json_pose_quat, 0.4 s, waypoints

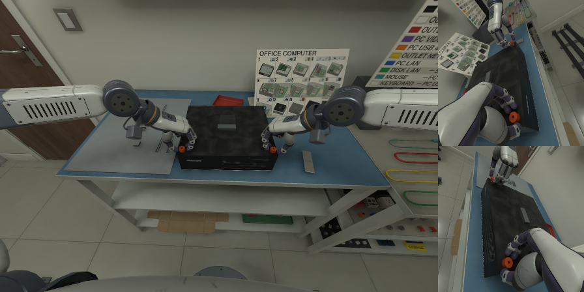R 489 -150 112, 0 0 -100, 53 85 0, 25, tips 15 26 124, 23 66 126, 6 67 126, -10 40 66, -22 39 60. L 471 153 111, 0 0 -100, -39 92 0, 26, tips 15 -26 124, 24 -67 125, 6 -67 126, -10 -40 66, -21 -39 60. Base. Head 4 48. Camera 128 6 509, 67 5 -74, 7 -100 0
{"right": {"position": [0.489, -0.150, 0.112], "rotation": [0.000, 0.277, 0.961, -0.002], "gripper": 0.025, "thumb": [0.015, 0.026, 0.124], "index": [0.023, 0.066, 0.126], "middle": [0.006, 0.067, 0.126], "ring": [-0.010, 0.040, 0.066], "little": [-0.022, 0.039, 0.060]}, "left": {"position": [0.471, 0.153, 0.111], "rotation": [0.001, 0.201, -0.980, 0.001], "gripper": 0.026, "thumb": [0.015, -0.026, 0.124], "index": [0.024, -0.067, 0.125], "middle": [0.006, -0.067, 0.126], "ring": [-0.010, -0.040, 0.066], "little": [-0.021, -0.039, 0.060]}, "base": [0.000, 0.000, 0.000], "head": [0.071, 0.837]}

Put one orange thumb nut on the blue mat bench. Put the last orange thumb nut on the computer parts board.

{"right": {"rotation": [-0.002, 0.529, 0.849, -0.002], "gripper": 0.026, "thumb": [0.015, 0.025, 0.124], "middle": [0.006, 0.066, 0.125], "little": [-0.022, 0.039, 0.059]}, "left": {"position": [0.470, 0.154, 0.111], "rotation": [-0.001, -0.076, -0.997, 0.002], "ring": [-0.010, -0.040, 0.065]}, "base": [0.000, -0.001, 0.000]}
